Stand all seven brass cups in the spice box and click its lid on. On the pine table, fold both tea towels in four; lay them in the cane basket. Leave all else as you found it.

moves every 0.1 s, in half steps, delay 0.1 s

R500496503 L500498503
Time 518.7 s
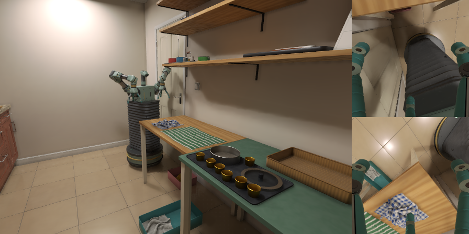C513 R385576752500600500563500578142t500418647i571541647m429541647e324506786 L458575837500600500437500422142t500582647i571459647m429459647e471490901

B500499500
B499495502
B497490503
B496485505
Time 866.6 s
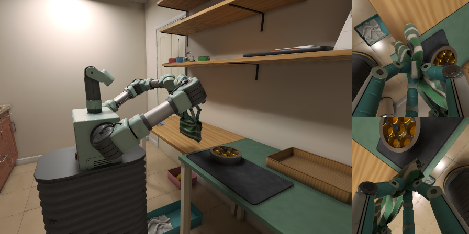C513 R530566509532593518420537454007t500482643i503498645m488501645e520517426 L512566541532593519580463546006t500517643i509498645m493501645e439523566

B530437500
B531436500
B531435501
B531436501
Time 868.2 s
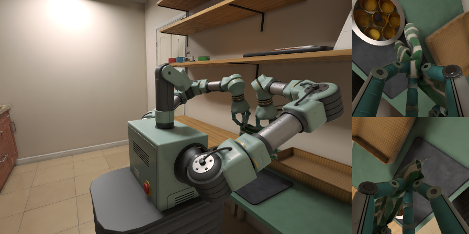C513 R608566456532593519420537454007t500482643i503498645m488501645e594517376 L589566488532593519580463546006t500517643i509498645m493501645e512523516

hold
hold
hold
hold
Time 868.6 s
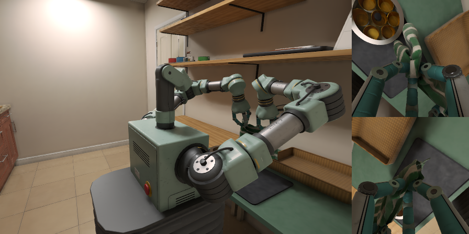C513 R607566457532593519420537453007t500482643i503498645m488501645e594517376 L588566489532593519580463546006t500517643i509498645m493501645e512523516

hold
hold
hold
hold
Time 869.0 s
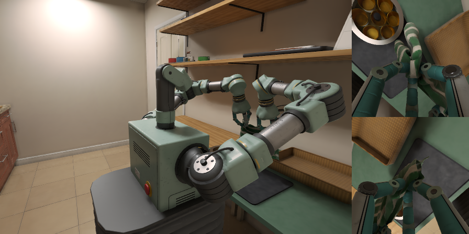C513 R608566457532593519420537453007t500482643i503498645m488501645e594517376 L589566488532593519580463546006t500517643i509498645m493501645e512523516

hold
hold
hold
hold
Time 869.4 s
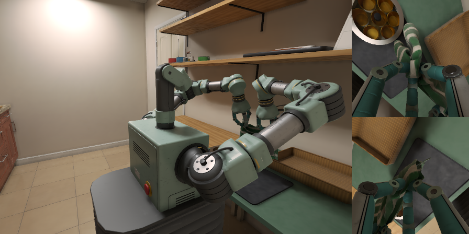C513 R608566457532593519420537453007t500482643i503498645m488501645e594517376 L589566488532593519580463546006t500517643i509498645m493501645e512523516

hold
hold
hold
hold
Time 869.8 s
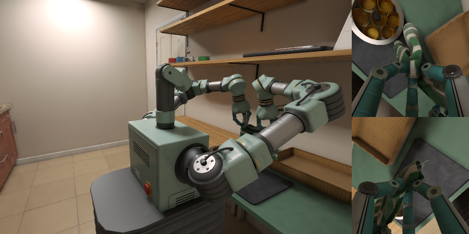C513 R608566457532593519420537453007t500482643i503498645m488501645e594517376 L589566488532593519580463546006t500517643i509498645m493501645e512523516

B505494499
B514483498
B523470497
B530462496
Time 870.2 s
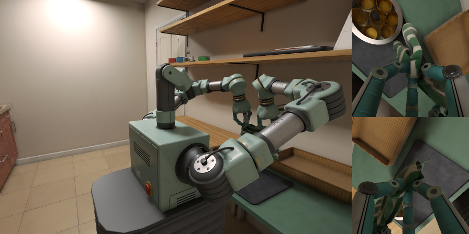C513 R611565455533593518420538453007t500482643i503498645m488501645e602517372 L593565487533593519580462546006t500517643i509498645m493501645e521523512

B533458495
B532459496
B526466497
B518478498
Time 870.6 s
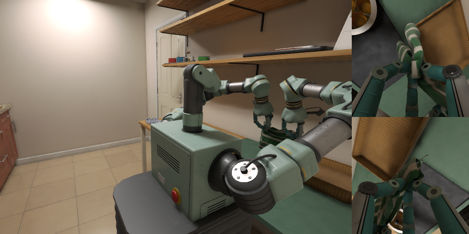C513 R636567444532593518419537455007t500482643i503498645m488501645e622517363 L618567476532593519581463545006t500517643i509498645m493501645e542523504

hold
hold
hold
hold
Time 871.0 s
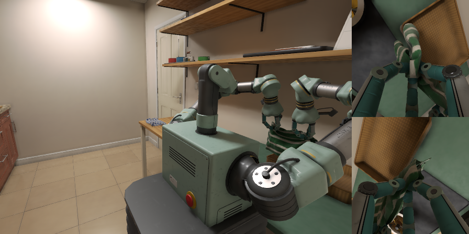C513 R638566442533593518419537455007t500482643i503498645m488501645e624517362 L620566475533593518581462545006t500517643i509498645m493501645e544523504

hold
hold
hold
hold
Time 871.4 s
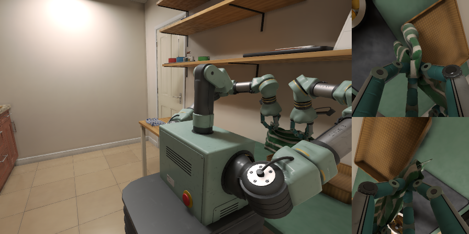C513 R639566442532593518419537455007t500482643i503498645m488501645e624517362 L621566474532593518581463545006t500517643i509498645m493501645e545523503

hold
hold
hold
hold
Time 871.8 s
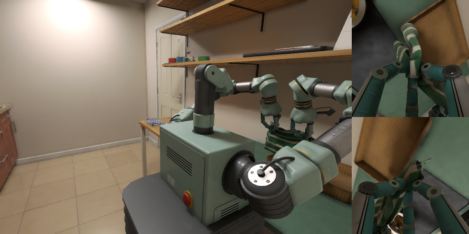C513 R639566442532593518419537455007t500482643i503498645m488501645e624517361 L621566474533593518581463545006t500517643i509498645m493501645e545523503

hold
hold
R504496500501500498500 L503496502501500498500
R513496505503500495500 L513496505503500495500
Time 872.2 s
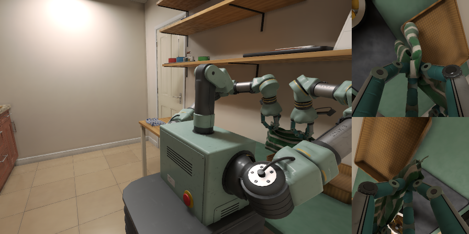C513 R639566442532593518419537455007t500482643i503498645m488501645e624517362 L621566474532593518581463545006t500517643i509498645m493501645e545523503

R526498510505500491500 L525498509505500491500
R536500513506500490500 L536500513506500490500
R549502519508498486500 L547502519508498486500
R556502522509498484500 L556502522509498484500
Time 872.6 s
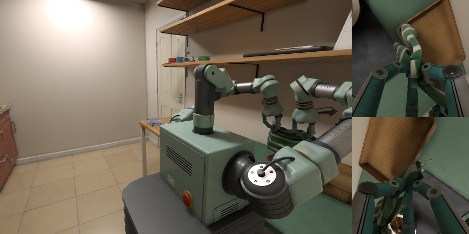C513 R644566444537591521421542456007t500482644i503498645m488501645e625519362 L626566477537591521579458544006t500517643i509498645m493501645e547524502

R562504524510498483500 L561502525510500483500
R564502525511500481500 L564502525510500483500
R564502525511500481500 L564504525511500481500
R564504525511500481500 L562504524511498481500
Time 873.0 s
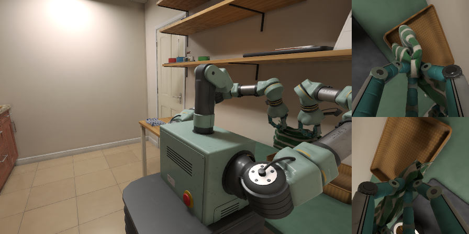C513 R656567449546585526426552458007t500482644i503498645m488501645e626522364 L637567481545585526574448542006t500517643i509498645m493501645e551527501

R565504523511500481500 L562504524511498481500
R565504523512498479500 L564504525511500481500
R566506521512498479500 L565506523512500479500
R566506521512500479500 L566506521513500477500
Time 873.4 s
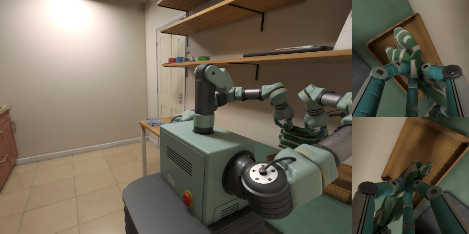C513 R667568454555578531433563461007t500482644i503498645m488501645e628527365 L649568486554578531568437538006t500517644i509498645m493501645e555531499

R565508518512500479500 L565506518513500477500
R565506518513500477500 L565506518513500477500
R565508518513500477500 L565508518512500479500
R567510519513500477500 L566510521512500479500
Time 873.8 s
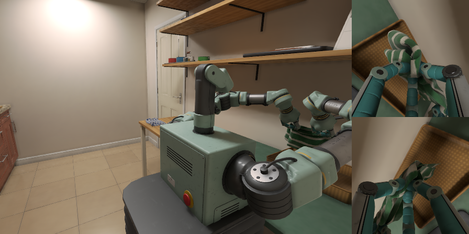C513 R680569458564568536441573466007t500482644i503498645m489501645e630533366 L661569490564568537559427533006t500517644i509498645m493501645e560537496

R564512520512500479500 L566512521513500477500
R562514524512500479500 L562514524513500477500
R560514524512500479500 L560516524512500479500
R557518525512500479500 L556518527512500479500e528538475
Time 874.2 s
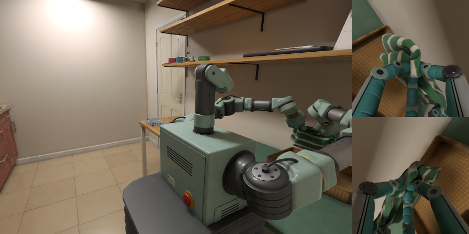C513 R692572462571557541450582472007t500482644i503498645m489501645e632540370 L674572494571557541549418528006t500517644i509498645m493501645e565544493

R551520524511500481500 L551522524511500481500e527530472
R545522523510500483500 L545522523510500483500e523522472
R538520519508500486500 L536520518508500486500
R531520515507500488500 L528518516506500490500
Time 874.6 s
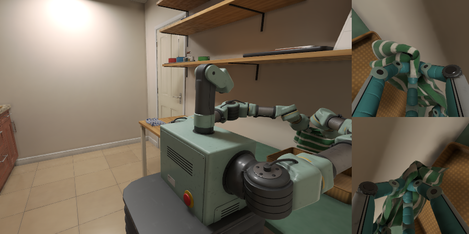C513 R701575466577547544460589477007t500482644i503498645m489501645e632548374 L683576498577546544540411523006t500517644i509498645m493501645e569548489

R521516512505500491500 L519514511505500491500e516520479
R514510508504500493500 L513510510504500493500e513512482
R505504503
hold
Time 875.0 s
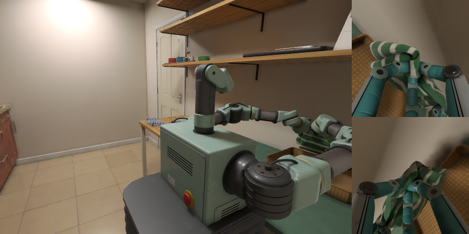C513 R706578469579542545464591479007t500482644i503498645m489501645e632552376 L687578501579541545536409520006t500517644i509498645m493501645e571549486

R497498498501500498500
hold
hold
R498496499
